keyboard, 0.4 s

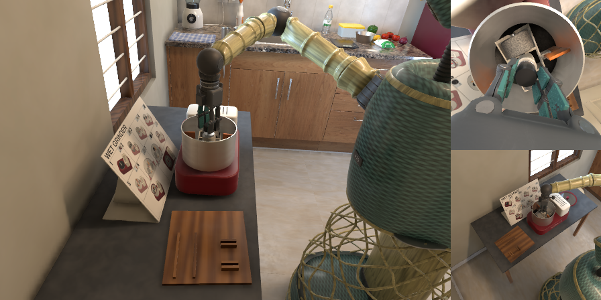R -33 557 985, 0 100 1, 71 0 -70, 39. Base. Camera 803, 3 56 83, 100 -5 0

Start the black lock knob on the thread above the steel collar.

> f5 x3
